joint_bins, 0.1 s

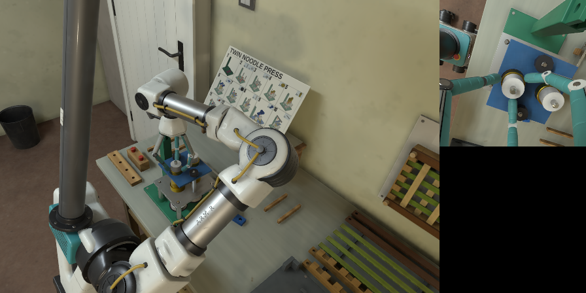R joints 145 13 -86 116 128 -84 112, 420 112 210, 1 1 -100, 99 -16 1, 43, tips 0 -28 199, 24 14 200, -24 14 200. Torso joints 152. Base. Camera 21 -544 929, 51 57 -64, 77 -64 4

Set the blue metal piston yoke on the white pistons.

130 128 131 124 131 124 127 75 128 123 128 132 130 128 124 130 128 128 128 128 128
